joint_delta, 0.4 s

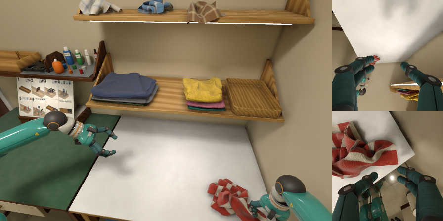R joints 105 125 -91 112 -76 76 -46, 349 -529 881, 0 0 -100, -58 -82 0, 42, tips 0 -30 145, 12 29 147, -12 29 146. L joints 100 81 -46 117 -70 62 69, 496 98 1048, 26 -65 -72, 97 18 19, 58, tips 0 38 145, 12 -37 146, -12 -38 146. Torso joints 384. Base. Camera 38 -206 1601, 79 12 -60, 14 -99 -1

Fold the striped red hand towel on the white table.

R495500496499498494496501t500500500i500501500m500500500 L494502501499504496495501t500500500i500500500m500500500
